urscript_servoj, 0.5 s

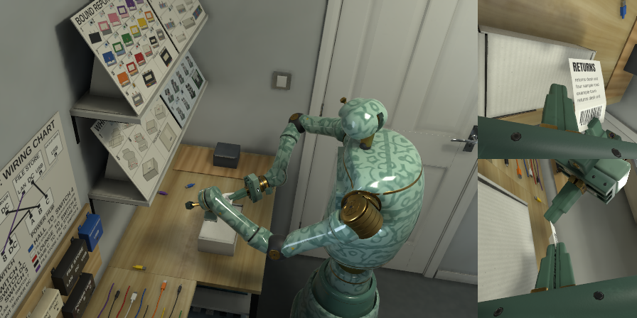R joints 76 38 -108 115 -17 -53 38, 523 -28 174, 78 59 -22, 27 1 96, 0. L joints 51 1 -16 75 88 -126 75, 576 50 157, 5 -54 -84, 4 -84 54, 0. Torso joints 317. Base. Camera 289 1261 1375, 13 -78 -61, -98 -20 5
servoj([1.3335, 0.6674, -1.8850, 1.9991, -0.3013, -0.9282, 0.6686]) # right
rq_move(254) # right
servoj([0.8981, 0.0092, -0.2817, 1.3021, 1.5326, -2.1940, 1.3038]) # left
rq_move(255) # left
set_torso([0.317])
set_base([0.000, 0.000, 0.0000])

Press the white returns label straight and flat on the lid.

servoj([1.3228, 0.6368, -1.8905, 1.9517, -0.2705, -0.8885, 0.6665]) # right
rq_move(255) # right
servoj([0.9108, -0.0135, -0.2884, 1.2550, 1.4873, -2.1486, 1.2649]) # left
set_base([0.000, 0.000, 0.0002])
